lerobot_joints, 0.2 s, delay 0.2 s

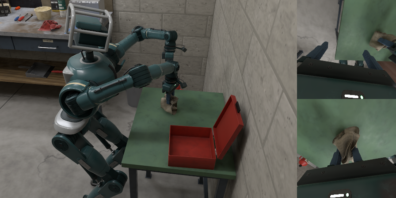R joints 118 -6 -115 78 -56 72 -87, 428 93 882, 1 -1 -100, -34 -94 0, 30. L joints 112 72 -93 113 111 -94 47, 390 292 951, 2 -22 -98, 7 -97 22, 110. Torso joints 265. Base. Camera 545 -1124 1743, -16 80 -57, 98 20 0
{"right_j1.pos": 117.8, "right_j2.pos": -6.4, "right_j3.pos": -114.9, "right_j4.pos": 78.2, "right_j5.pos": -55.9, "right_j6.pos": 71.7, "right_j7.pos": -87.3, "right_grip.pos": 27, "left_j1.pos": 111.5, "left_j2.pos": 72.1, "left_j3.pos": -93.0, "left_j4.pos": 112.9, "left_j5.pos": 111.5, "left_j6.pos": -94.0, "left_j7.pos": 47.5, "left_grip.pos": 100, "t1.pos": 264.5, "forward.pos": 0.0, "left.pos": 0.0, "turn_left.pos": 0.0}

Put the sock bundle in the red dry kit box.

{"right_j1.pos": 122.0, "right_j2.pos": 2.2, "right_j3.pos": -112.0, "right_j4.pos": 78.9, "right_j5.pos": -54.6, "right_j6.pos": 79.0, "right_j7.pos": -94.2, "right_grip.pos": 27, "left_j1.pos": 111.5, "left_j2.pos": 72.1, "left_j3.pos": -93.0, "left_j4.pos": 112.9, "left_j5.pos": 111.5, "left_j6.pos": -94.0, "left_j7.pos": 47.5, "left_grip.pos": 100, "t1.pos": 264.5, "forward.pos": 0.0, "left.pos": 0.0, "turn_left.pos": 0.0}
